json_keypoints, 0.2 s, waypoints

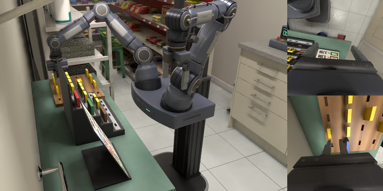R 520 -374 113, -1 0 -100, -99 10 1, 26. L 241 360 331, 0 0 -100, 0 100 0, 110. Base. Camera 788 1098 724, -44 -78 -45, -87 49 0
{"right": {"points": [521.1, -374.2, 233.2, 543.1, -376.2, 113.1, 497.5, -371.5, 113.4]}, "left": {"points": [241.1, 359.8, 450.9, 241.0, 424.8, 330.8, 241.0, 294.8, 330.9]}, "base": [0.0, 0.0, 0.000]}

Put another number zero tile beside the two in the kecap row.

{"right": {"points": [538.4, -394.4, 220.5, 561.0, -396.9, 100.5, 515.4, -392.1, 100.5]}, "left": {"points": [240.9, 359.9, 450.8, 240.7, 425.0, 330.9, 240.7, 295.0, 330.8]}, "base": [-0.1, -0.2, 0.000]}
